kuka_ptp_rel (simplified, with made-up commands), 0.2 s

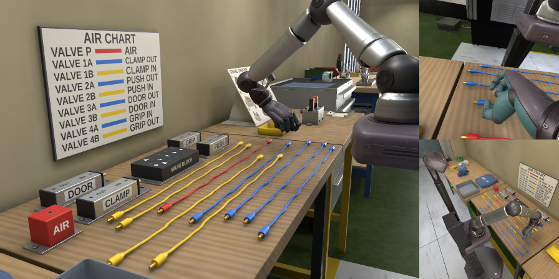R joints 39 56 26 82 -43 89 -153, 421 -272 63, -8 -44 -89, -96 26 -4, 14, tips 17 27 106, 17 68 108, 6 44 74, -10 40 66, -21 39 60. Torso joints 719. Base. Camera 47 1049 366, 46 -86 -24, -89 -47 -2

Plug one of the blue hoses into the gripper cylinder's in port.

PTP_REL {A1 -1.69, A2 -0.16, A3 -0.53, A4 2.89, A5 -4.58, A6 -2.13, A7 -2.14}
GRIP(13.8)
